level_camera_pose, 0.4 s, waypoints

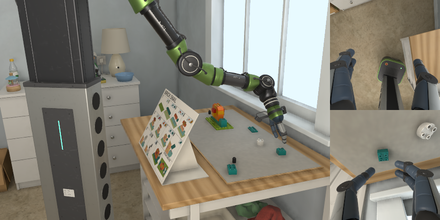R 480 546 1279, 31 95 6, -5 -5 100, 44, tips 0 -31 145, 12 30 147, -12 30 146. L -448 353 1764, -5 98 21, 100 6 -6, 126, tips 0 75 145, 12 -74 147, -12 -74 147. Base. Camera 634, -1 30 95, 100 4 0
R620636570531595506495495600044t500500500i500500500m500500500 L388588691495598521600506494126t500500500i500500500m500500500 B500500500

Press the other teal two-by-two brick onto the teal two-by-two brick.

R620638570531595506495495600044 L388590691495598520600506494126
